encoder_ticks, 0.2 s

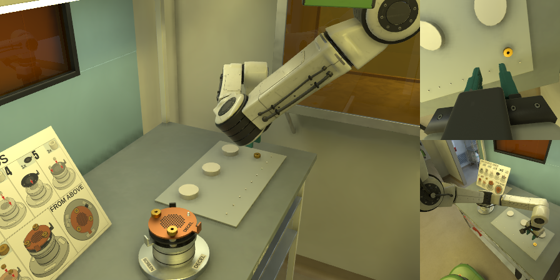R joints -11 45 84 92 -45 -96 -58, 638 -315 94, 0 1 -100, -32 -95 -1, 35. Torso joints 551. Base. Camera 397 835 688, 29 -85 -45, -95 -32 0
1926,2563,3006,3092,1532,958,1391,35,551,0,0,2048

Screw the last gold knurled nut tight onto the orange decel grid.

1998,2541,2963,3035,1560,975,1307,35,550,0,0,2048
